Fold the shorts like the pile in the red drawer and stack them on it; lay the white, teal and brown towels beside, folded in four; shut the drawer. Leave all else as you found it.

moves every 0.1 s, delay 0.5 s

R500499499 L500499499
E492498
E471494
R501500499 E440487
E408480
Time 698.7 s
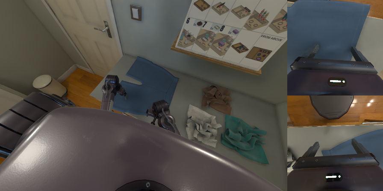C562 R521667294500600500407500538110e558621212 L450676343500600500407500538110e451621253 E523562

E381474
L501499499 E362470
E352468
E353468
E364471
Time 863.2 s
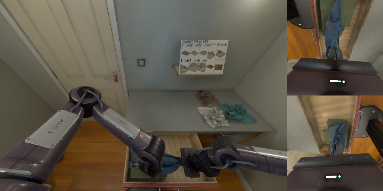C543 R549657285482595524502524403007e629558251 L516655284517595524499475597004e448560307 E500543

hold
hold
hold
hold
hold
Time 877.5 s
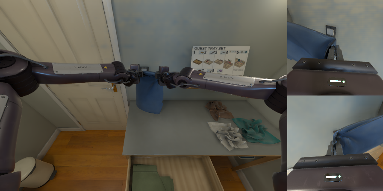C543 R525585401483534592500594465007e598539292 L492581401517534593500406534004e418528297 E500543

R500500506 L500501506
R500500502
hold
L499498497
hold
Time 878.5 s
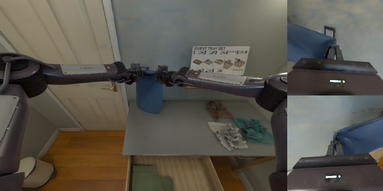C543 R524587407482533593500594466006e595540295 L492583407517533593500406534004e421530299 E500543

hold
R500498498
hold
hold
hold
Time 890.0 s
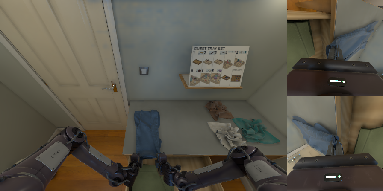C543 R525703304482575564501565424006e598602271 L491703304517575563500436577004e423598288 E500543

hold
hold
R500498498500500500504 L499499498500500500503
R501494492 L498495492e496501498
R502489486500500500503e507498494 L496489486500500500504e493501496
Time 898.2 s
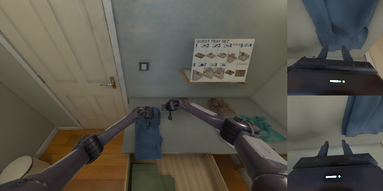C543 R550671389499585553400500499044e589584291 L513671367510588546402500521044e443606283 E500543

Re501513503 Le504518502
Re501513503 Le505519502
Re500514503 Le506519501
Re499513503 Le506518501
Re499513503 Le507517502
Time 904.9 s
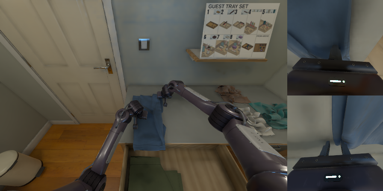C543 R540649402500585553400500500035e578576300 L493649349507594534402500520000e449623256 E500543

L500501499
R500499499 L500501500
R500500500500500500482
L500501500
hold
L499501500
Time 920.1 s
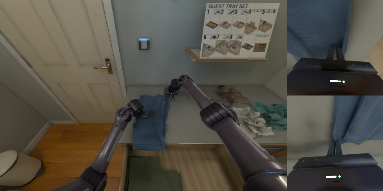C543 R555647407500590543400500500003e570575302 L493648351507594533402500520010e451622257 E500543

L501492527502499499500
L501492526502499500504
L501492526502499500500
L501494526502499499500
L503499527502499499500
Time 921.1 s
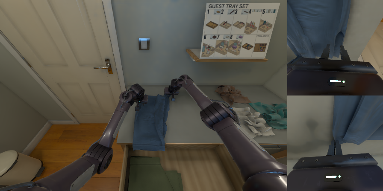C543 R555647407500590543400501499003e571575302 L494638376506593537402500517033e454611277 E500543

L503504514
R500498497 L500500503501500500500
hold
hold
hold
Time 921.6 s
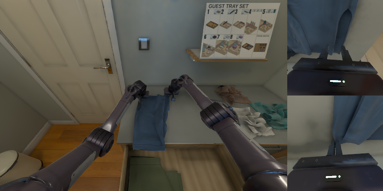C543 R555647407500590543400501499003e571575302 L497642391506592539401500514040e455599289 E500543

hold
hold
L499499497
hold
hold
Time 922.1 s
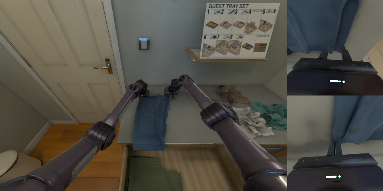C543 R555647407500590543400501499003e571575302 L498644395505592540401500514040e457595292 E500543

hold
L501502501
L502505504501500500497
L503505504
L503505504
L502505504
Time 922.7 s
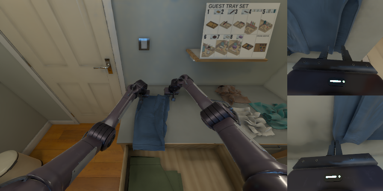C543 R555647407500590543400501499003e571575302 L498644395505592539401500514040e457595292 E500543

L501505503
L501502501
L500500499500500499497
L499498498
L498498497500500500490
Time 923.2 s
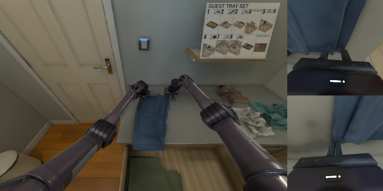C543 R555647407500590543400501499003e571575302 L500646398505591540401500514037e458592293 E500543

L498499497500500500490
L499499498501500500476
hold
hold
hold
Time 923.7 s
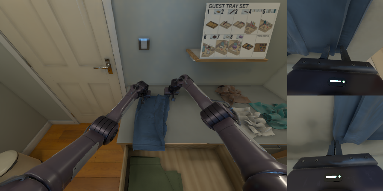C543 R555647407500590543400500499003e571575302 L501648399506591540401500514034e460589295 E500543

hold
hold
hold
hold
L498498497
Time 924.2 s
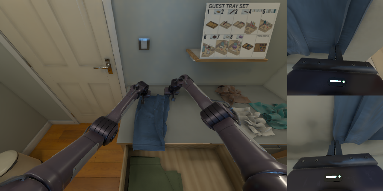C543 R555647407500590543400500499003e571575302 L501648399505591541401500514002e460590295 E500543

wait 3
L498496498
L498493497499499500500
L497493497
L497493498
L494495498
L491498497
L489499496
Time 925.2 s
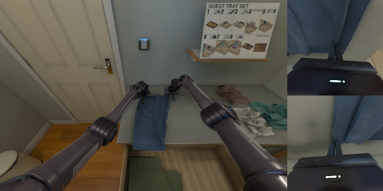C543 R555647407500590543400500499003e571575302 L500647399505591541401500514002e459590294 E500543

L489499497
L490499498
L490499497
L490499497
L490499497
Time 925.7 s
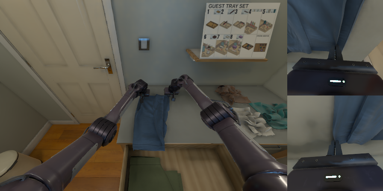C543 R555647407500590543400500499003e571575302 L498645399505592540401500513002e458591294 E500543

L490499498
L491499498
L494499498
hold
hold
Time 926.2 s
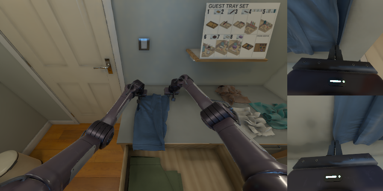C543 R555647407500590543400500499003e571575302 L493645398505592540401500513002e455594293 E500543

hold
hold
hold
R499500498501500500500
R498502499501500500525
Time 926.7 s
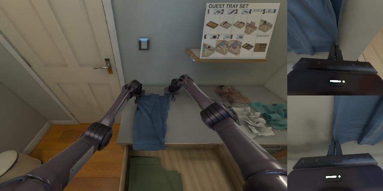C543 R555647407500590543400501499003e571575302 L490645398505592540401500513002e453596292 E500543

hold
hold
hold
hold
hold
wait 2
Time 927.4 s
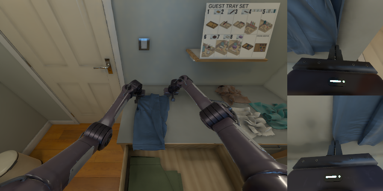C543 R555648408500590544400500499003e570576302 L490645398505592540401500513002e453596292 E500543

R499497497501500500503
R502493497
R504489495502500500500
R505486495503500500500
R503486495502500500505
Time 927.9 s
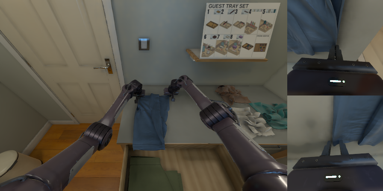C543 R555648408500590544400500499028e570576302 L490645398505592540401500513002e453596292 E500543

R490487494502498500500
R477489493502496500503
R471489493502494500500
R471489493503494500503
R472490492503494500500e498500501
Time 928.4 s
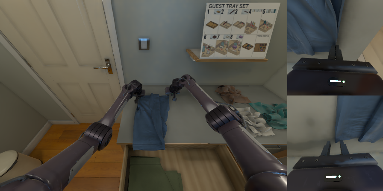C543 R557644407500588547400501500036e576577300 L490645398505592540401500513002e453596292 E500543

R473489492502494501500
R473488493502495501500
R474491493502495500500
R484494496
R494497498500499500503
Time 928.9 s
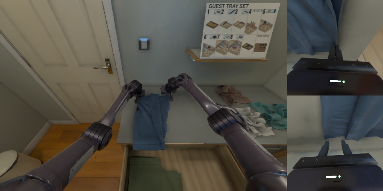C543 R544638404496586551400501491042e579580298 L490645398505592540401500513002e453596292 E500543

hold
hold
hold
hold
hold
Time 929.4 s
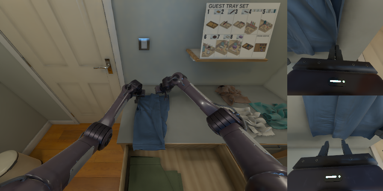C543 R533634401491585553402501483042e578580298 L490645398505592540401500513002e453596292 E500543

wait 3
R499499498
hold
hold
R500498498 L499501498
L499503498
L499504499501501499500
L499503499501501499520
L499502498500500500500
hold
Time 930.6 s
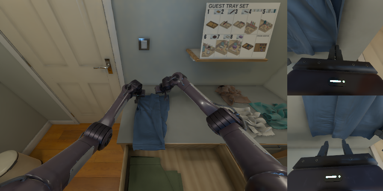C543 R533634401491585552402500483045e578580298 L490645398505592540401500513002e453596292 E500543

hold
hold
hold
L499497498500500500505
L498490497
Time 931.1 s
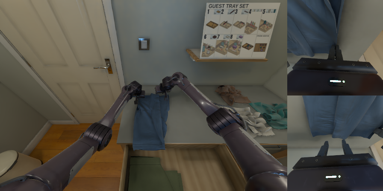C543 R533634401491585552402500483045e578580298 L490647398506591540401500514002e453596292 E500543

L497483496500500500506
R499499498 L496480495
L495481492500501500500
L494485480501504499500
L493488468502507499504
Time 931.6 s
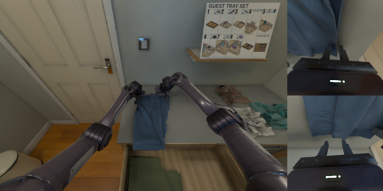C543 R533634401491585552402500483045e578580298 L490647398506591540401500513027e453596292 E500543

L492490462502508499500
L491490461502508499500
L492491461502508500500
L493492465502508500500
L495495478
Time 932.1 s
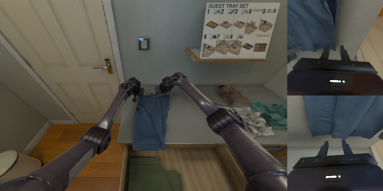C543 R533634401491585552402500483045e578580298 L488638393507591541401501516033e451601288 E500543

Le505503493
hold
Le502502497
hold
hold
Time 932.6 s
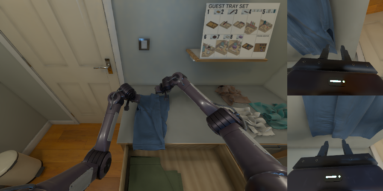C543 R533634401491585552402500483045e578580299 L483633373515589543405501531037e454615271 E500543

Le502500498
hold
hold
hold
L499499499
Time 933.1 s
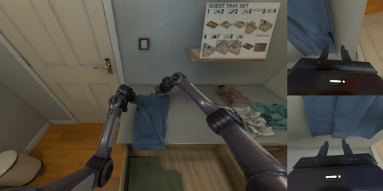C543 R533634401491585552402500483045e578580299 L483632371515589543405501532037e455617267 E500543

L498498495500501500503
L495495481501504499500
L493491467502507499505e502510478
L492490461503508499500e499510474
L492490458502509499500e499510471
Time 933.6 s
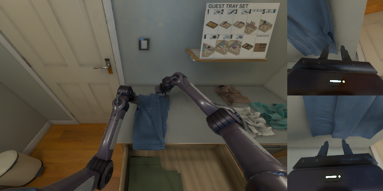C543 R533634401491585552402500483045e577580299 L483632371515589543405501532037e455618266 E500543

L492490460502509500500
L492492466502508500500
L495495480
L499498494500501500503
hold
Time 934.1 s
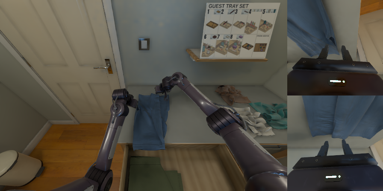C543 R533634401491585552402500483045e578580299 L481629360520588544408501540042e456622256 E500543

hold
hold
L499499498500500500503
hold
hold
